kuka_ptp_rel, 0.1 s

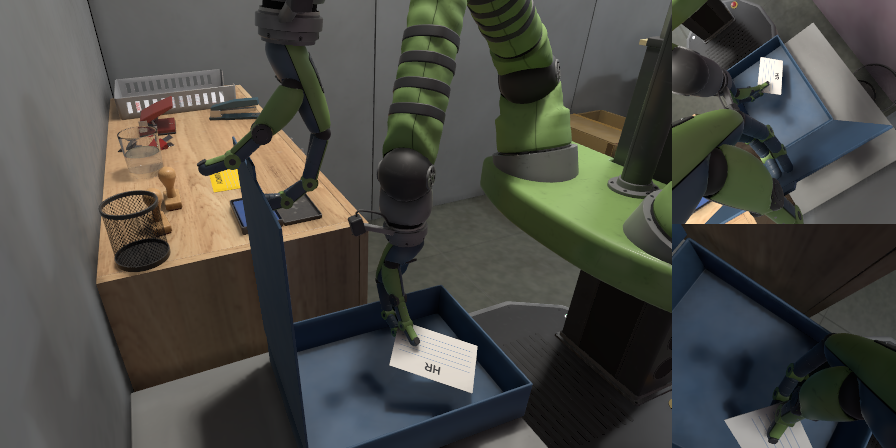R joints -37 53 -11 108 -10 28 130, 522 100 97, 2 67 -74, -2 -74 -67, 0, tips 14 33 146, 23 48 144, 6 48 144. L joints -9 41 22 69 -36 77 -147, 746 95 400, 69 -2 -72, 72 -2 69, 62, tips 16 -2 145, 23 -79 144, 6 -79 144. Torso joints 338. Camera 816 555 610, -31 -81 -51, -93 37 -2

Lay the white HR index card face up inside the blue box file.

R: PTP_REL {A1 0.15, A2 1.09, A3 -0.10, A4 -0.21, A5 0.13, A6 -0.91, A7 -0.11}
L: GRIP(61.5)
